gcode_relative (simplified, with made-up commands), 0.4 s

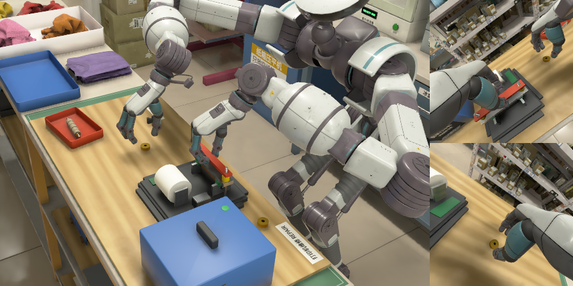R 751 -112 919, -1 -1 -100, 100 -3 -1, 50, tips 22 23 154, 30 93 155, 6 93 154. L 674 134 976, -3 -6 -100, -98 17 2, 15, tips 24 -39 156, 29 -76 156, 4 -72 154. Base. Camera 1303 1100 1815, -46 -68 -57, -84 54 3

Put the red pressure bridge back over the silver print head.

T1 G91 G1 X0.0 Y0.0 Z0.0 A0.0 B0.0 C0.0 S49.8
T2 G91 G1 X0.3 Y0.1 Z-3.1 A0.0 B0.0 C0.0 S0.3
